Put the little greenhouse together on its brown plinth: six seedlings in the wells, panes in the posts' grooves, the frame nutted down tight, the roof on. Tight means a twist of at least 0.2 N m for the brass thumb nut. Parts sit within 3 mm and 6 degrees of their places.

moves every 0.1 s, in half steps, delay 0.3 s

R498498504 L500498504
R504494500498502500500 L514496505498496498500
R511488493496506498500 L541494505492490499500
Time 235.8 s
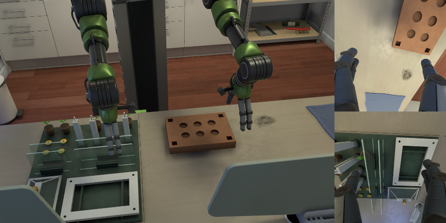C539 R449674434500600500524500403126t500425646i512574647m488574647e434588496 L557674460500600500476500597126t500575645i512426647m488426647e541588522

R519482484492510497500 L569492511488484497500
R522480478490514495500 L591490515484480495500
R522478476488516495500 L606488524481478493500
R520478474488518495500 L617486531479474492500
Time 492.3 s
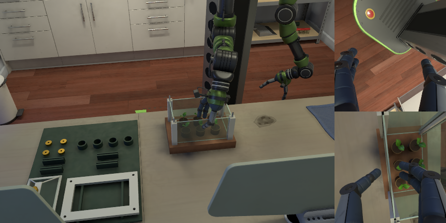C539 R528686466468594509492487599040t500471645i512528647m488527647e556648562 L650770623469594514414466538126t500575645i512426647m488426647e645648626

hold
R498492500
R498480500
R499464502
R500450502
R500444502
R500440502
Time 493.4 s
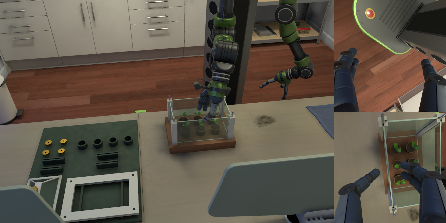C539 R528675466468594509492488599042t500470645i512529647m488529647e556648559 L650770623469594514414466538126t500575645i512426647m488426647e645648626

hold
hold
hold
hold
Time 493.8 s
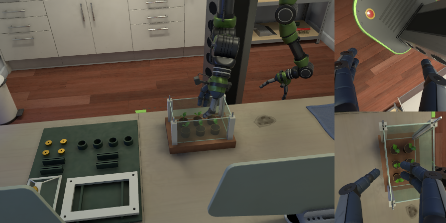C539 R528673466468594509492487599042t500470645i512529647m488529647e556648558 L650770623469594514414466538126t500575645i512426647m488426647e645648626

hold
R498500500
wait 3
B500499500
B497493500
B492483500
B486470500
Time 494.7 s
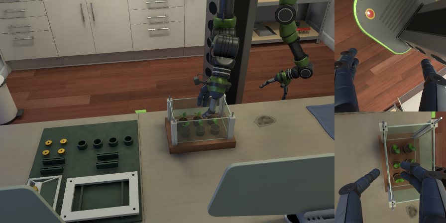C539 R527673466468594509492487599042t500470645i512529647m488529647e556648558 L650770623469594514414466538126t500575645i512426647m488426647e645648626

B481459500
B477451501
B474447501
B474445500
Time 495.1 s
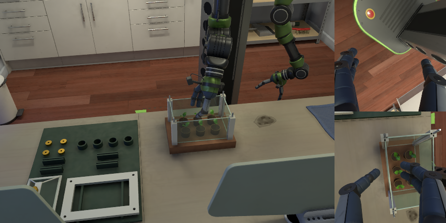C539 R516672465467594509492487599042t500470645i512529647m488529647e543648557 L638770622468594514414466538126t500575645i512426647m488426647e631648624

B475447500
B477452501
B481459501
B485468500
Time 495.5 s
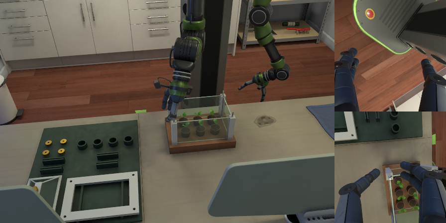C539 R488673461468594509492487599042t500470645i512529647m488529647e517648554 L611770619469594514414466538126t500575645i512426647m488426647e606648622

B491480500
hold
hold
hold
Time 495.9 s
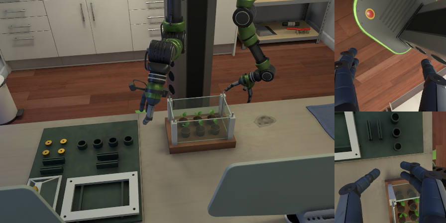C539 R473673459468594509492487599042t500470645i512529647m488529647e502648552 L595769617469594514414466538126t500575645i512426647m488426647e590648620

hold
hold
hold
hold
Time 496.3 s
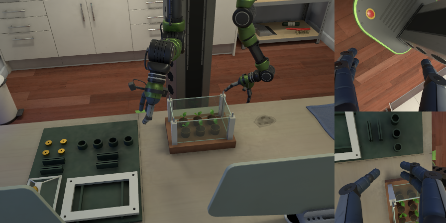C539 R475672459467594509491487599042t500470645i512529647m488529647e502648552 L596770617468594513414466537126t500575645i512426647m488426647e590648620

hold
hold
R489506490500500498500
R474516477499500494500
